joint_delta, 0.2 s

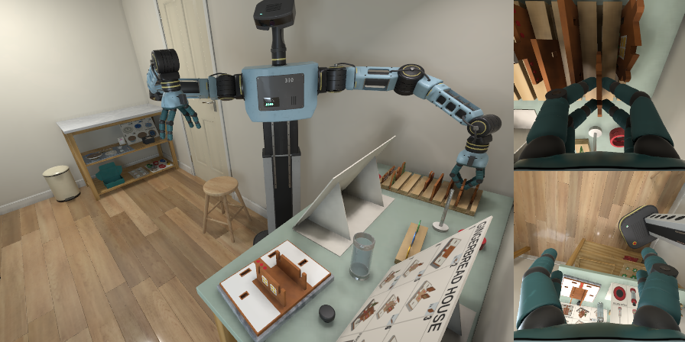R joints 111 81 -87 115 103 -110 -114, 383 -359 363, 0 0 -100, -86 50 0, 112, tips 19 -66 131, 19 66 131, -19 66 131, -19 -66 131. L joints 92 79 -124 56 -71 64 20, 383 651 89, 0 0 -100, 68 73 0, 2, tips 19 9 131, 19 -10 131, -19 -9 131, -19 10 130. Torso joints 810. Base. Camera 1203 -43 606, -89 -7 -45, -4 100 -8

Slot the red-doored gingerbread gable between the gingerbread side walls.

Rt500500500i500500500 L531518510519469530512498t500492497i500512495m500513494r500489495 B500500500
